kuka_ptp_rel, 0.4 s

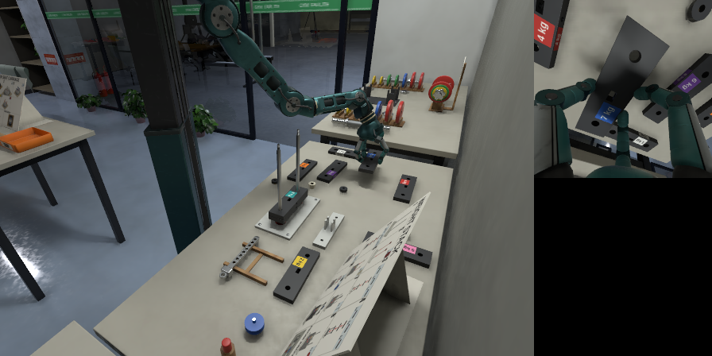R joints -13 32 60 -31 -65 -128, 603 66 75, 0 0 -100, -84 54 0, 53, tips 0 -51 152, 23 13 149, -24 14 149. Torso joints 708. Base. Camera 167 -977 636, 3 86 -51, 100 -6 -4

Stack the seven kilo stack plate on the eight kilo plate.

PTP_REL {A1 0.06, A2 0.07, A3 -0.78, A4 -0.12, A5 0.62, A6 0.33}
GRIP(38.4)
SET_index({index_x 1.2, index_y 0.9, index_z 1.3})
SET_torso({t1 12.8})
